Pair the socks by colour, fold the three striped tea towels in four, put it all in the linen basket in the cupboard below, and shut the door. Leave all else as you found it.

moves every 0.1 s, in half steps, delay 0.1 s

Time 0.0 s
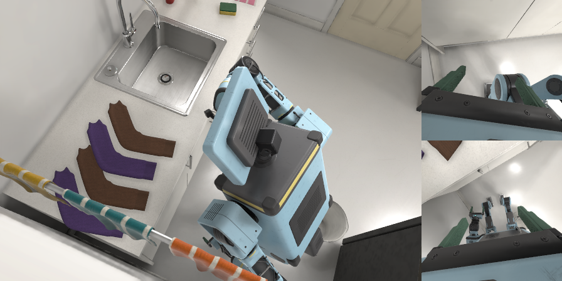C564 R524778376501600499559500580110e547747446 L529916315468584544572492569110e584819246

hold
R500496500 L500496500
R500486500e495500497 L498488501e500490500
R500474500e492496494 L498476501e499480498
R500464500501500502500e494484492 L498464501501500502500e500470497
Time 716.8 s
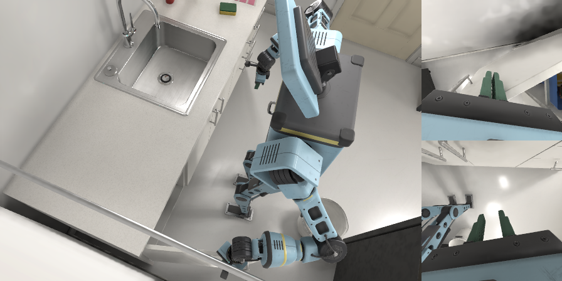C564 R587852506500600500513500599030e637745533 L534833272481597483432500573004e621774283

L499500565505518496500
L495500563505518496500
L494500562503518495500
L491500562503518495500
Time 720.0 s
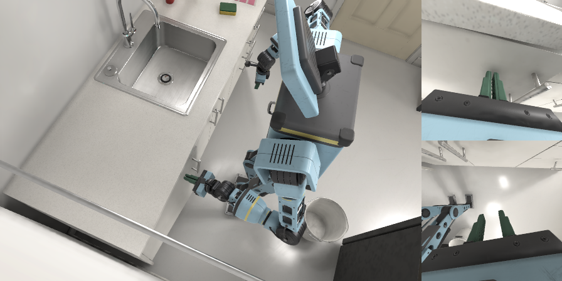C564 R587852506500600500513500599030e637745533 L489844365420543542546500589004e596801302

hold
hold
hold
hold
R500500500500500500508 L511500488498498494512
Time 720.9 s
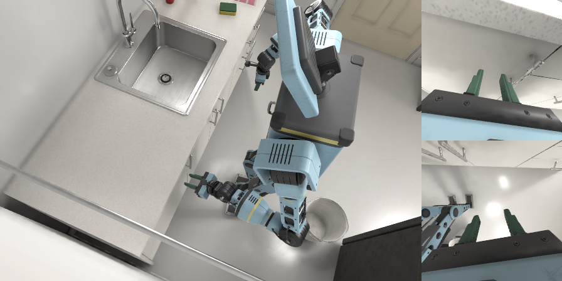C564 R587852506499600500513500599067e637745533 L496844358424554537543499590050e600797296

R500500500500500500517 L553504454488494476530e519468461
L553502454488494476500
R500500500500500500509 L550502454489494478518
L538502464492496484500
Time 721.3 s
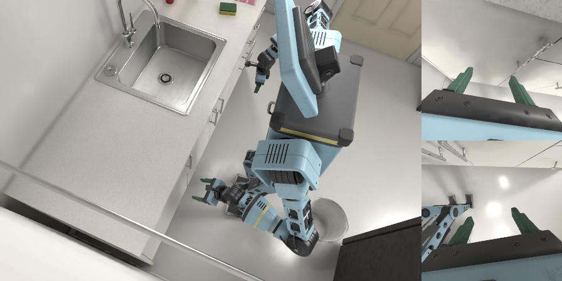C564 R587852506499600500513500599090e637745533 L508845348434570528539500592090e605790287

L526504476494496487500
L514502489
L505500496
hold
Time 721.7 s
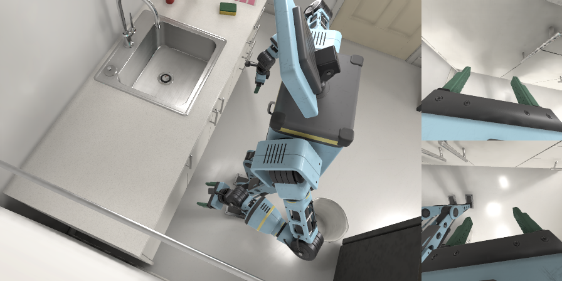C564 R587852506500600500513500599090e637745533 L512845344438574525537500593090e606787285

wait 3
R497498500
R496494501
R496494501
hold
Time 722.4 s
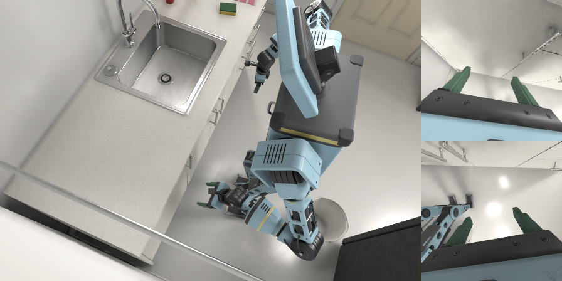C564 R586852506500600500513500599090e636745533 L512845344438574525538500593090e606787285

hold
hold
hold
hold
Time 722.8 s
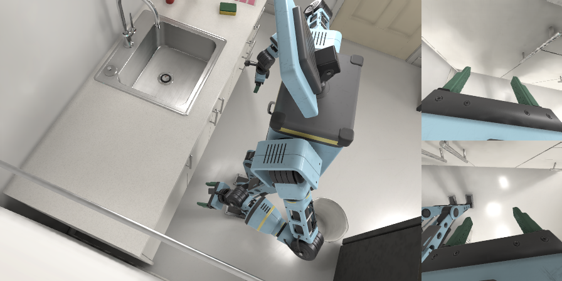C564 R586852506500600500513500599090e636745533 L512845344438574525537500593090e606787285

hold
hold
hold
hold
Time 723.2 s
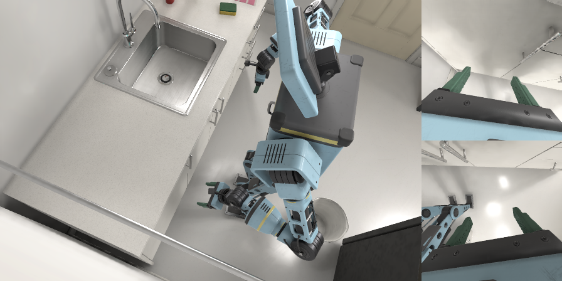C564 R586852506500600500513500599090e636745533 L512845344438574525537500593090e606787285

done
